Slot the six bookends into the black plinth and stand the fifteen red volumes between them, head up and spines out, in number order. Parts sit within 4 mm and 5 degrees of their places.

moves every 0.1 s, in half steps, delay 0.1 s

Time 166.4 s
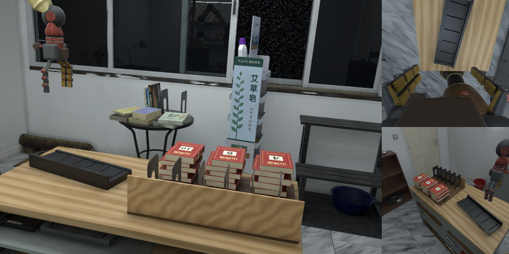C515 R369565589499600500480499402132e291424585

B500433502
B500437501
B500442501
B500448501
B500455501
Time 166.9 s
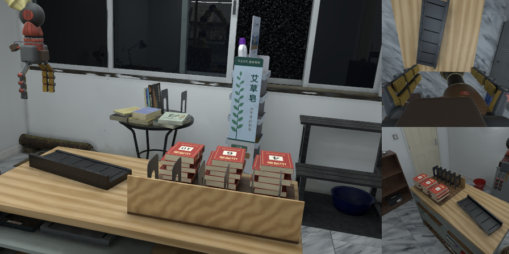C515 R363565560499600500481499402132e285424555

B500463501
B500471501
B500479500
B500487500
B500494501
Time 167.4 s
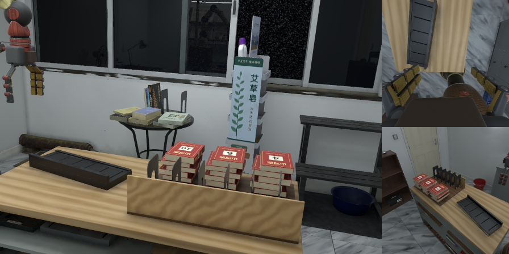C515 R360565546499600500481500402132e283424542

B500496505
B500494511
B500489518
B500485525
B501480533
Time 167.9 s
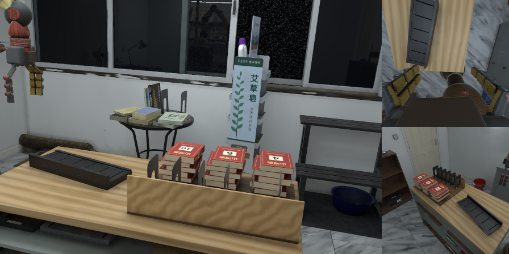C515 R359565549499600499484499401132e282424540

B501476540
B501472547
B501468553
B502464559
B502461564
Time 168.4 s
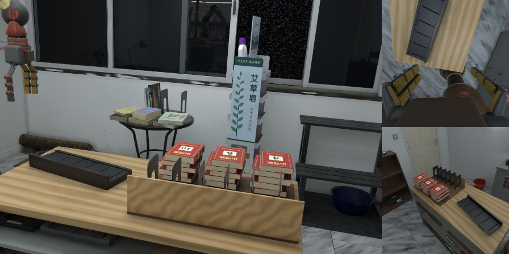C515 R354565554499600499502499400132e279424532

B503458569
B503455574
B504452579
B504450582
B504448585
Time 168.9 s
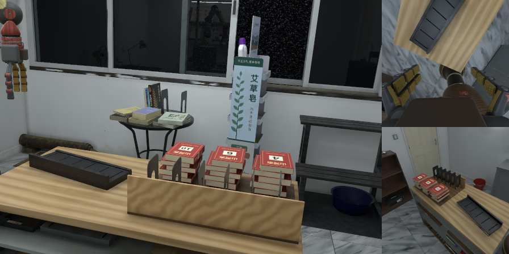C515 R345565561499600499528499404132e279424521

B504447588
B504446591
B505445592
B505444592
B505444592
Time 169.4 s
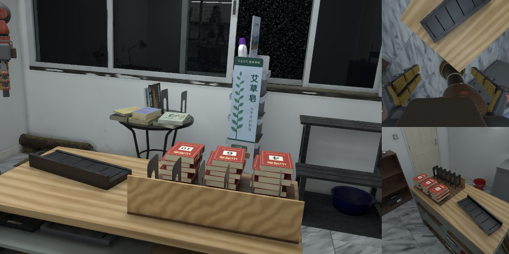C515 R332565567500600499556499417132e281424508

B504444592
B504445591
B504446590
B504447588
B504448585
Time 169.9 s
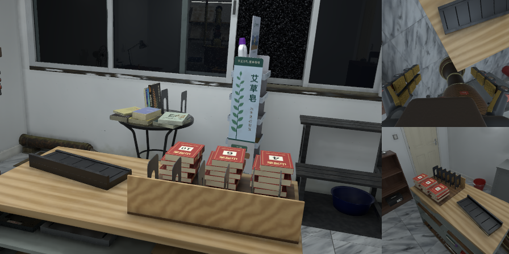C515 R317565568500600499579499438132e288424496

B504451581
B504453577
B503456573
B502458568
B502462563
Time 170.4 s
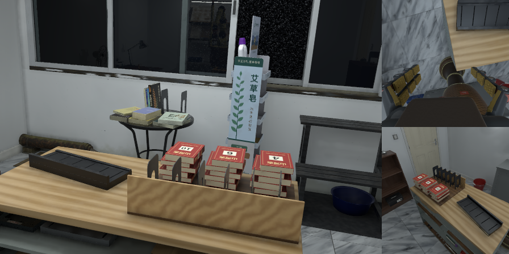C515 R306565565501600499592499461132e296424488

B502465557
B502469551
B501473545
B501477538
B501481531
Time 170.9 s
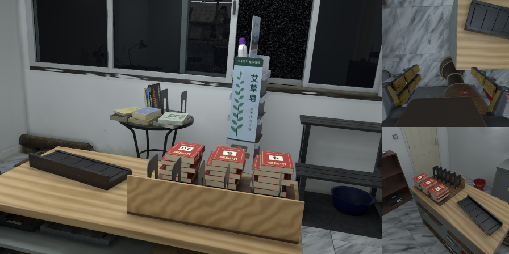C515 R299565562501600499597499478132e302424484

B500485524
B500490517
B500495509
hold
hold
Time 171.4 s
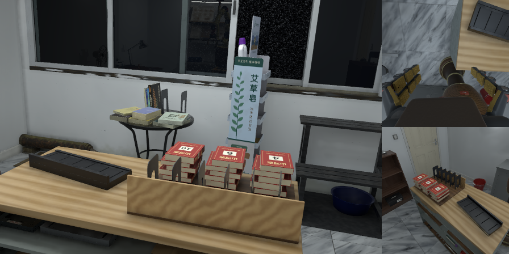C515 R297565560501600499599499483132e304424483

hold
hold
hold
hold
hold
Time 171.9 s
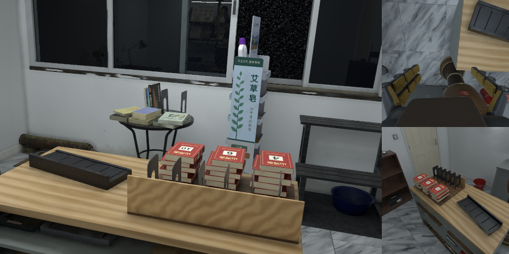C515 R297565561501600499599499483132e304424483

hold
hold
B500494500
B500484500
B499471500
B499460500
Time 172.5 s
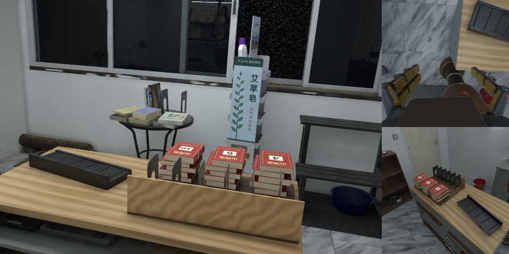C515 R300565560501600499599499483132e310424482

B499450500
B499442499
B498435499
B498432499
B499431500
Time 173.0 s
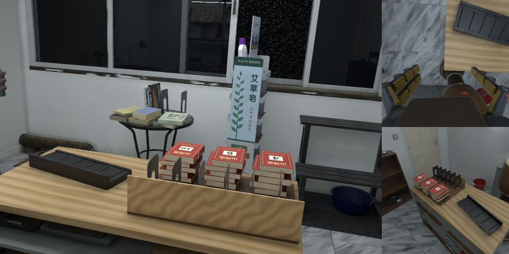C515 R328565554501600499598499483132e338424476

B499433500
B499437500
B499443499
B499452499
B499462500
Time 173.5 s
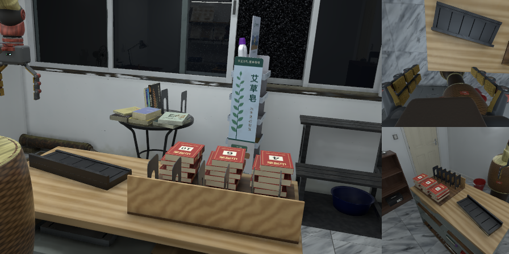C515 R359565548500600499598499483132e368424471

B499474500
B499486500
hold
hold
hold
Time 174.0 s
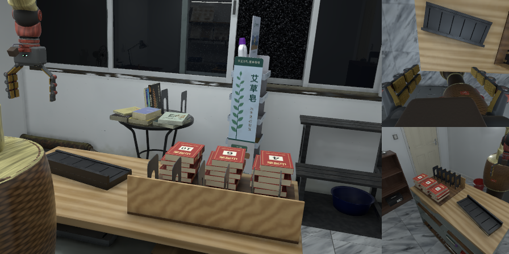C515 R368565546500600499598499482132e374424469

hold
hold
R514498495500500500460
R517502492500500500460
R531506487500500500460
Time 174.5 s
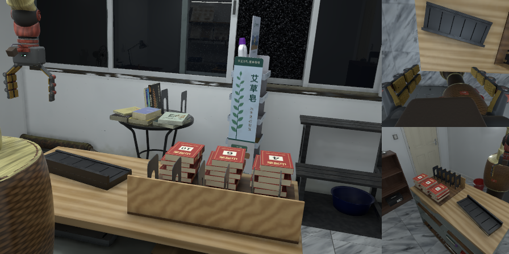C515 R369565546501600499598499483132e375424469

R544510482
R564514476500502500460
R578520473502502500460
R591524469502502500460
R597526467500502500460
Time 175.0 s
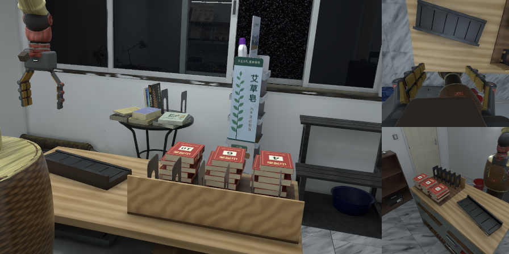C515 R380568542500600499598500482105e379424468

R601524468500502498460
R601526466500502498460
R601526464502502498460
R603526464502502498460
R603526466
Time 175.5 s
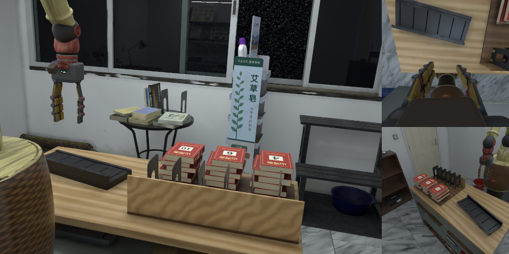C515 R407576534499600500598501480054e390426469

R603526466500502496500
R601526466
R599526466500502498500
R593524469500502498500
R586522472
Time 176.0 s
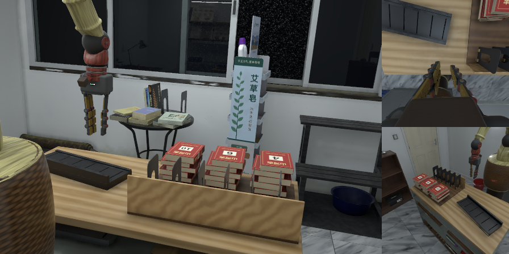C515 R430583527499600500598501479028e400429470

R570518475
R554514479
R537508486500502498500
R523504492
R510500495
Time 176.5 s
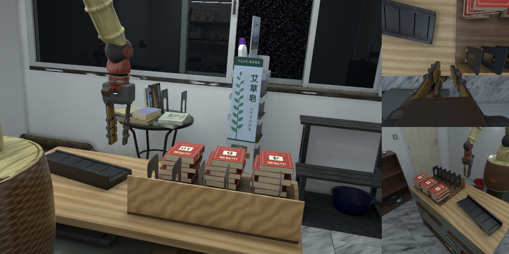C515 R447588521499600500597501477028e410433472

hold
hold
hold
hold
R498494498
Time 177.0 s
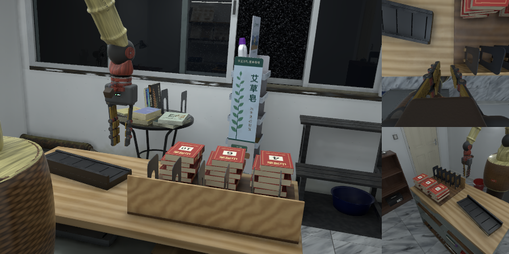C515 R448588521499600500597501477028e410433472

R498494496
R498494496
hold
hold
hold
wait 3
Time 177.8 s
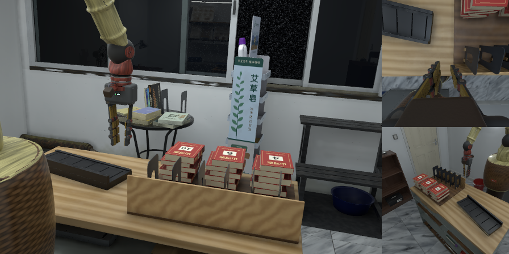C515 R448587521499600500597501477028e410433471

R508498495
R523498492500500498500
R547498487
R567500484500500496500
R582504478
R588508476500500496500
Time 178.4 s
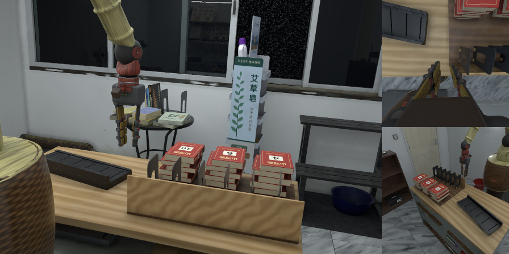C515 R458588518501600500597499477028e416435471

R578516478
R559526484498500496500
R533540491
R516550495
R504550496
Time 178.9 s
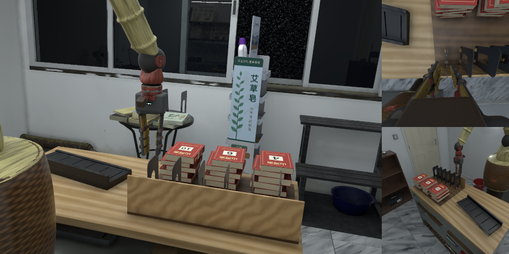C515 R474595515502600499597498477028e427442474

R500544496
R500528498
R498518498
hold
R496500498
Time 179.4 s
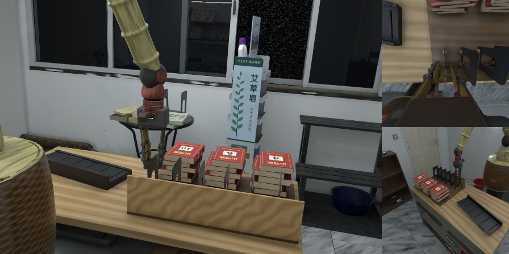C515 R474604514502600499597498477028e430446477

hold
hold
R498496498502500500472
hold
hold
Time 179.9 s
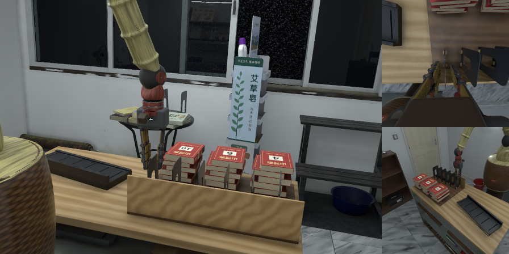C515 R474604515502600500597498477028e430446476

hold
hold
hold
hold
hold
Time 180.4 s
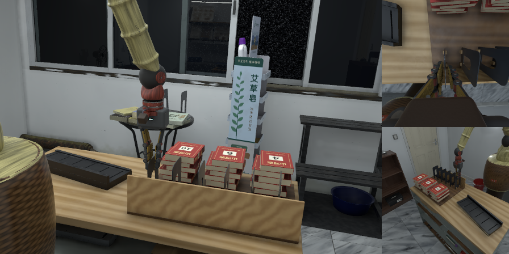C515 R474604515502600500597498477005e430446476

hold
hold
hold
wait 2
R498492498
R496484498
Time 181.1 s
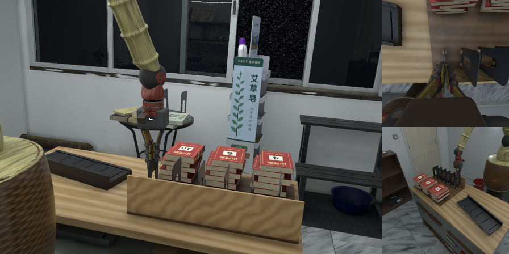C515 R474604514502600500597498477002e430446476

R494474501
R485464507
R475458516500502500500
R460454526
R443452536500502504500
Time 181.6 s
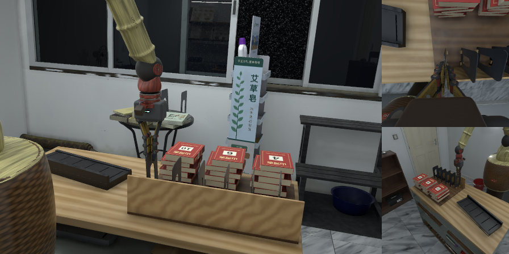C515 R470597517503600499597497476002e424441475

R434452548500504502500
R423456558500504502500
R414462562500506502500
R408466565502506504500
R406470567502506504500
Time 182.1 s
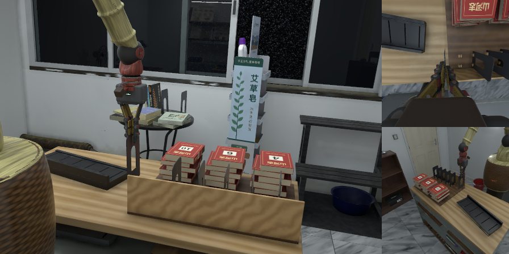C515 R452587532503600499596497472002e411436478

R406476567502504504500
R406482569502506502500
R404490569500506504500
R404496569500506504500
R404498571
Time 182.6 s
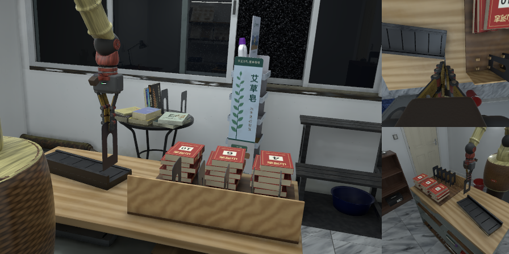C515 R428584550501600499595498467002e401436485

R404496569502504502500
R404496571502506502500
R406496569502506504500
R406496571502506504500
R406498569502506504500
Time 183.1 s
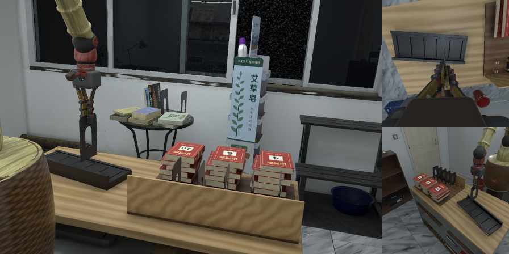C515 R405584567500600499593499463002e390440494

R406500569502506502500
R408500569502506504500
R408500571502506504500
R408502569
R410504567502504502500
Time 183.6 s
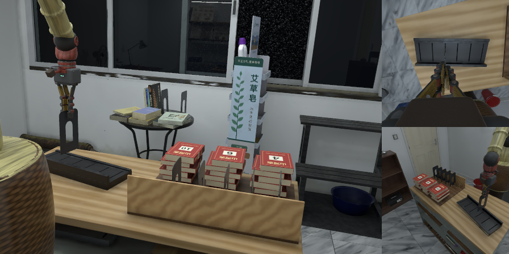C515 R381586586499600499591500459002e380447505

R418508562502506502500
R427514555
R440520544502504502500
R453524533
R470524521502502502500
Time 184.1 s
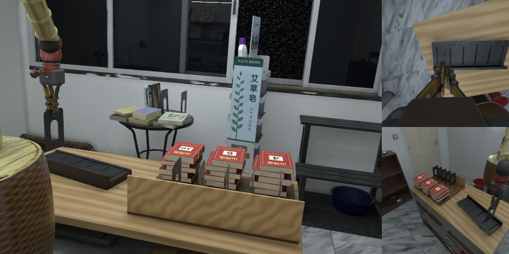C515 R364591599499600500590501455002e371456514

R483522512
R492518505
R498510500
R500504498
hold
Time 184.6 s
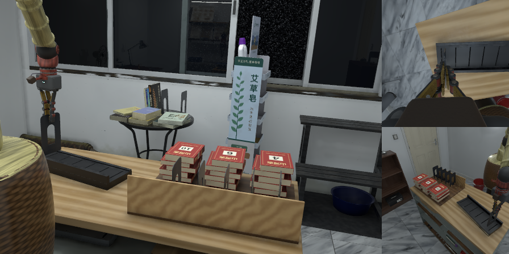C515 R361596601499600500589501455002e370460517

hold
R502494498
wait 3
R504494496
R506494495
hold
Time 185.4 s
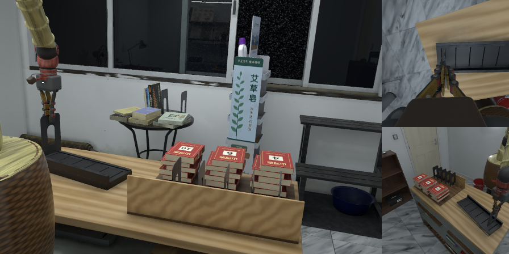C515 R361596601499600500589501455002e370460517

hold
hold
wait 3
R496496498
R488500499
R478502500
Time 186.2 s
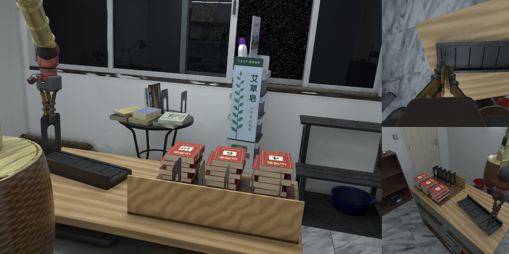C515 R360596601499600500589501455002e369460517

R474504498500502500500
R478504500
R486506499
R494506499
R500506498
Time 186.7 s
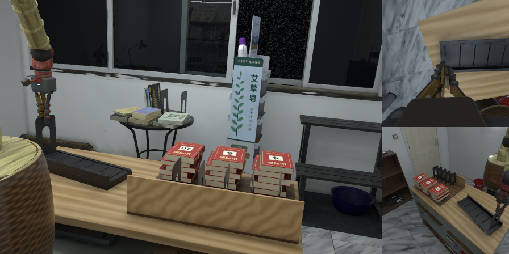C515 R355598601499600500589501454002e367462518

R502508498
R502508498
R502508496
R502504496
hold
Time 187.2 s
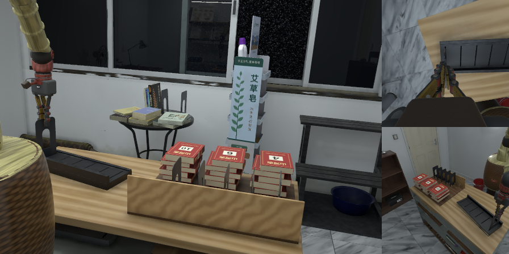C515 R355601602498600500589501454002e367464519

hold
R502502496
R501498494
R501492494
R503484494
R510478495
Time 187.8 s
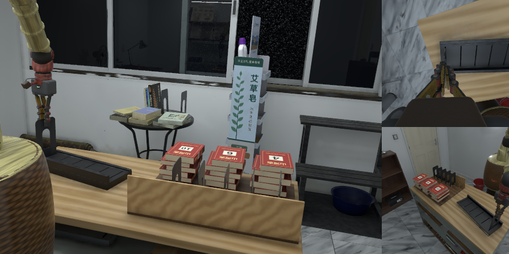C515 R355601601499600500589501454002e367463519

R516476496
R522480496
R524486498
R526490498
R522492496
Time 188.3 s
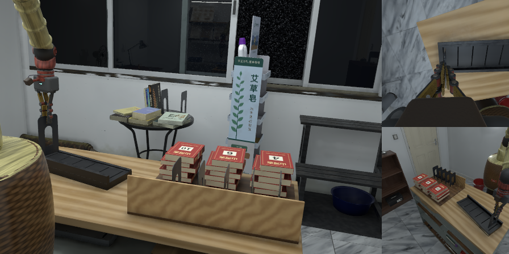C515 R359597601499600500589501454002e369461518

R516492496
R510492495
hold
R504494498
hold
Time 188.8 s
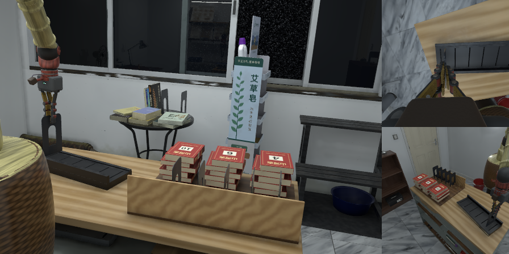C515 R362596601499600500589501454002e370460517

hold
hold
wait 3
R502492498
R504488498
R504484500502500498500
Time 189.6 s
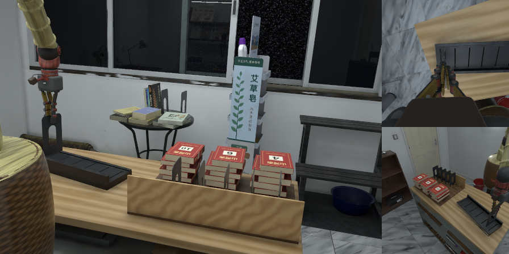C515 R362596601499600500589501454002e370460517

R504486502
R504492502
R504500500502500500500
R504504500
R502504498
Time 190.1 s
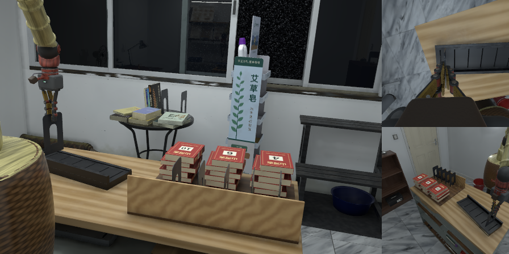C515 R363596602500600502589501454002e370460517

hold
hold
hold
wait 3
R494496497
R486498497
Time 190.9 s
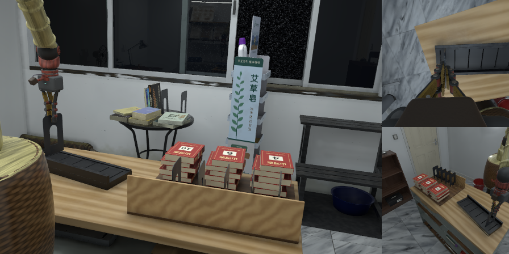C515 R363596602500600502589501454002e370460517

R476500496
R472500497
R472502497502500502500
R480502498
R492506497500500502500
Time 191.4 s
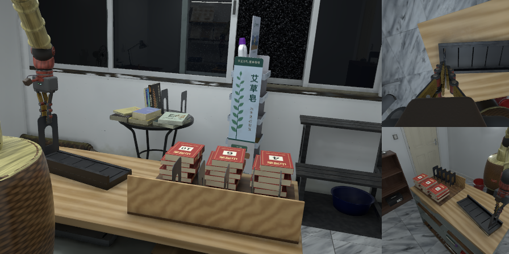C515 R356598602500600502589501454002e367461518

R500508498
R502510498
R502508498
R502506498
R502504496
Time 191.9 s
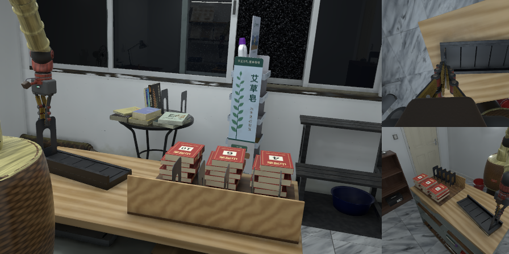C515 R356601602499600502589502454002e367463519

hold
hold
hold
R502498498
R502504498
R502508498
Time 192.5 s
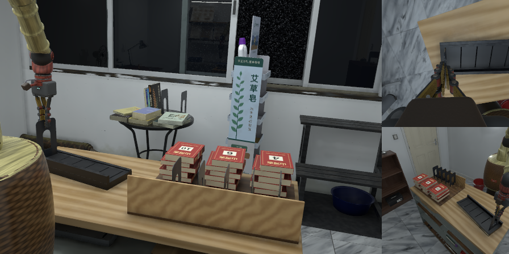C515 R355602602499600502589502454002e367464519

R502512496
R502510496
R502506496
hold
hold
